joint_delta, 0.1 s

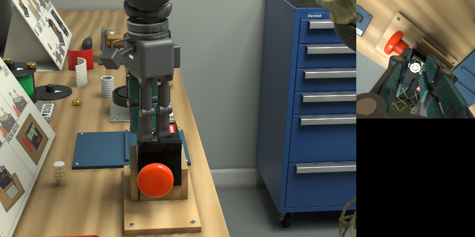R joints 138 7 37 86 -31 -64 43, 793 11 150, 0 1 -100, -6 -100 -1, 25. Torso joints 523. Camera 1192 809 525, -46 -81 -38, -87 49 0

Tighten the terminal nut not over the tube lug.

R468537561498430468259500
